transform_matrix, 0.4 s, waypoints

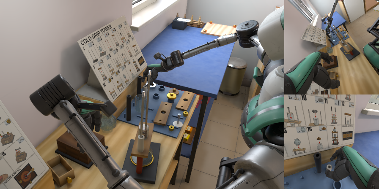R 600 -379 876, 30 36 -88, 77 -64 0, 21, tips 15 22 124, 15 72 125, 6 44 74, -10 40 66, -21 39 60. L 490 298 1101, 0 0 -100, -21 98 0, 66, tips 15 -6 124, 24 -86 125, 6 -87 126, -10 -40 66, -21 -39 60. Base. Camera 186 704 1565, 31 -78 -55, -92 -40 4
right matrix: 0.565 0.770 0.296 0.600 0.680 -0.638 0.361 -0.379 0.467 -0.003 -0.884 0.876; gripper: 0.021; thumb: 0.015 0.022 0.124; index: 0.015 0.072 0.125; middle: 0.006 0.044 0.074; ring: -0.010 0.040 0.066; little: -0.021 0.039 0.060
left matrix: -0.977 -0.211 -0.001 0.490 -0.211 0.977 0.002 0.298 0.001 0.002 -1.000 1.101; gripper: 0.066; thumb: 0.015 -0.006 0.124; index: 0.024 -0.086 0.125; middle: 0.006 -0.087 0.126; ring: -0.010 -0.040 0.066; little: -0.021 -0.039 0.060
base: 0.000 0.000 0.000

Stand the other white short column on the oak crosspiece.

right matrix: 0.565 0.770 0.296 0.600 0.681 -0.638 0.360 -0.379 0.466 -0.002 -0.885 0.849; thumb: 0.015 0.021 0.124; middle: 0.006 0.044 0.075; ring: -0.010 0.040 0.067
left matrix: -0.977 -0.211 -0.002 0.490 -0.211 0.977 0.002 0.298 0.001 0.002 -1.000 1.100; index: 0.024 -0.087 0.125
